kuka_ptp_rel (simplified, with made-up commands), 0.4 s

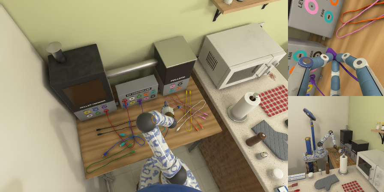R joints -24 46 -48 136 -24 -48 -136, 536 -158 96, 74 -22 -64, -61 19 -77, 7, tips 0 -16 146, 9 3 147, -8 3 147. Torso joints 588. Base. Camera 9 180 1335, 47 -15 -87, -32 -95 -1

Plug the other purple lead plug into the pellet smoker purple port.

PTP_REL {A1 -15.94, A2 -7.42, A3 -1.37, A4 3.31, A5 8.95, A6 9.25, A7 -3.82}
GRIP(0.0)
